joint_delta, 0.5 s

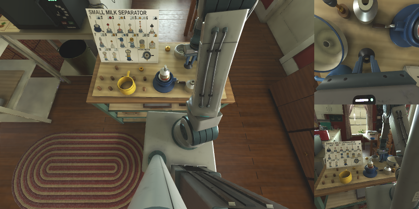R joints -18 26 -25 116 16 42 -28, 501 -26 110, 0 0 -100, -19 98 0, 22. Torso joints 453. Base. Head 3 69. Camera -20 153 678, 36 2 -93, 5 -100 0

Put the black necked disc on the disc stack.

R377356482522402606664494 B500500500
